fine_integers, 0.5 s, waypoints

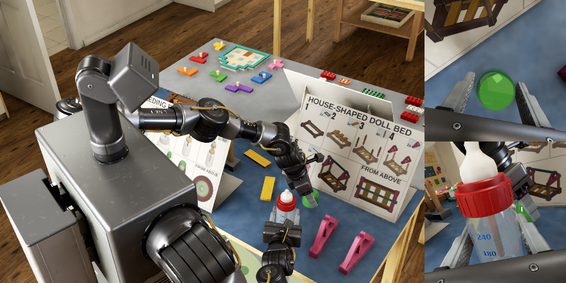R 564 17 74, 75 66 -5, 66 -75 0, 59. L 710 50 25, 35 -22 -91, -54 -84 0, 59. Base. Camera -191 -753 1197, 43 66 -61, 81 -58 -6
56385,1730,7370,-18533,-6993,-17676,5890,71007,4956,2514,28391,-8289,6182,5910,0,0,0

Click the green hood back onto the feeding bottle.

56342,1702,6936,-18624,-7025,-17591,4484,70988,4953,4384,28394,-8284,6165,4434,-15,0,3
